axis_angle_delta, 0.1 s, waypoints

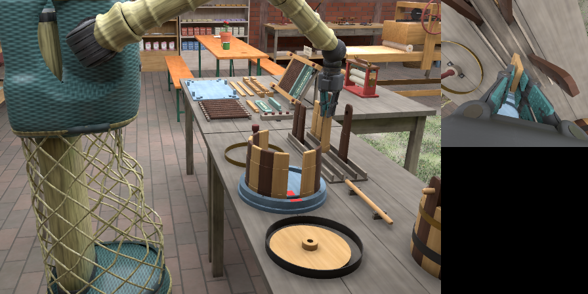R 910 -118 215, 0 0 -100, 69 -73 0, 13. Base. Camera 329 -1619 666, 10 93 -36, 99 -11 1

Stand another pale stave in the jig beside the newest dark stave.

position: -4.6 -9.2 0.3; rotation: 0.00 0.01 -1.00 53.9; gripper: 0.0
base: 0.0 0.0 0.0
